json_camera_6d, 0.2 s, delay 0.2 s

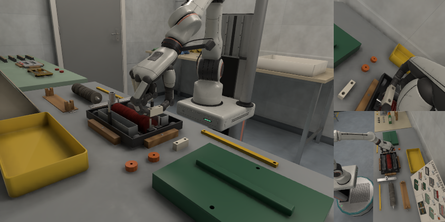R -38 7 677, -5 94 35, -72 21 -66, 27, tips 23 33 155, 23 99 156, 9 64 89, -15 60 80, -31 59 73. Camera 1145, 4 -93 -35
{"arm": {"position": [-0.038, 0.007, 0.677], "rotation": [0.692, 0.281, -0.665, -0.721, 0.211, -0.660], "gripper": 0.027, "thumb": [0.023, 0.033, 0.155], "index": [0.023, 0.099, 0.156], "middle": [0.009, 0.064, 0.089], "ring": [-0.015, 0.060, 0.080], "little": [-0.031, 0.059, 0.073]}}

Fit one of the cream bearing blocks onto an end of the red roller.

{"arm": {"position": [-0.038, 0.014, 0.678], "rotation": [0.690, 0.288, -0.663, -0.721, 0.204, -0.662], "gripper": 0.012, "thumb": [0.024, 0.040, 0.154], "index": [0.024, 0.092, 0.154], "middle": [0.009, 0.063, 0.089], "ring": [-0.015, 0.060, 0.080], "little": [-0.030, 0.059, 0.073]}}
